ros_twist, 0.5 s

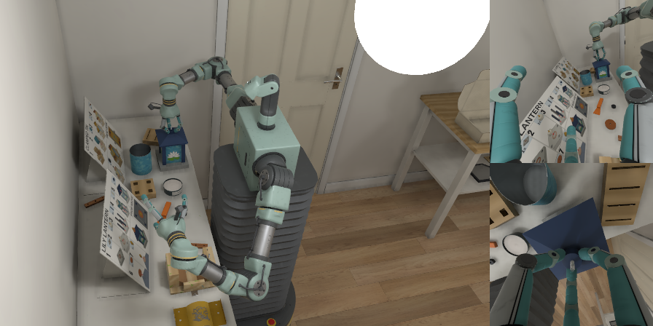R 324 -458 201, -2 -1 -100, -79 -61 3, 25, tips 0 -19 146, 18 11 146, -18 11 147. L 441 203 368, 17 -98 -7, -96 -18 22, 142, tips 0 82 147, 71 -41 147, -71 -41 147. Base. Camera 534 1266 1491, -25 -72 -65, -96 26 9

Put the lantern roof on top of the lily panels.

right_twist: {linear: {x: -0.001, y: 0.000, z: -0.012}, angular: {x: 0.00, y: 0.00, z: 0.00}}
right_gripper: {position: 0.014}
right_thumb: {thumb_x: 0.000, thumb_y: -0.028, thumb_z: 0.014}
right_index: {index_x: 0.042, index_y: 0.018, index_z: 0.024}
right_middle: {middle_x: -0.042, middle_y: 0.020, middle_z: 0.026}
left_twist: {linear: {x: 0.000, y: 0.000, z: 0.000}, angular: {x: 0.00, y: 0.00, z: 0.00}}
left_gripper: {position: 0.142}
left_thumb: {thumb_x: 0.000, thumb_y: 0.000, thumb_z: 0.000}
left_index: {index_x: 0.000, index_y: 0.000, index_z: 0.000}
left_middle: {middle_x: 0.000, middle_y: 0.000, middle_z: 0.000}
cmd_vel: {linear: {x: 0.000, y: 0.000}, angular: {z: 0.000}}
